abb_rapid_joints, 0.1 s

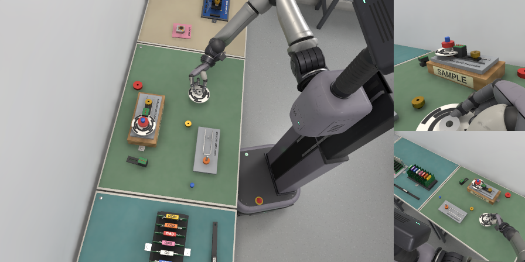R joints 161 69 -23 112 35 -30 -70, 422 -237 912, -1 82 -57, 100 1 0, 9, tips 13 23 104, 14 52 105, 6 37 56, -8 34 50. Torso joints 764. Base. Camera 632 375 1894, -16 -40 -90, -98 18 9
MoveAbsJ [161.4,69.3,-23.2,111.7,34.6,-30.1,-69.9], vmax, fine, tool0;
g_MoveTo 9.0;
Set_thumb [12.5,23.2,104.2];
Set_index [13.6,52.4,104.9];
Set_middle [5.6,37.2,55.8];
Set_ring [-8.2,34.1,49.9];
Set_torso [764.4];
Set_base [0.0,0.0,0.0];

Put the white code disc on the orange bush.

MoveAbsJ [164.8,63.5,-22.6,118.5,42.4,-26.7,-72.0], vmax, fine, tool0;
g_MoveTo 0.0;
Set_thumb [14.2,39.8,99.2];
Set_index [15.4,37.5,99.2];
Set_middle [5.6,37.2,55.0];
Set_ring [-8.2,34.1,49.1];
Set_torso [763.5];
